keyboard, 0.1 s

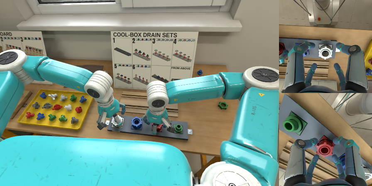R 30 590 295, 1 100 1, -97 0 25, 56, tips 0 -35 123, 35 0 123, 0 35 123, -34 0 123. L -151 544 304, 1 100 0, -77 0 -64, 74, tips 0 44 123, 43 0 123, 0 -44 123, -44 0 123. Base. Camera 630, -6 78 63, 100 8 0

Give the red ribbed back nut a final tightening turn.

R> d1 r1 x12 thumb 0 9 0 index -10 0 0 middle 0 -8 0 ring 8 0 0 L> x1
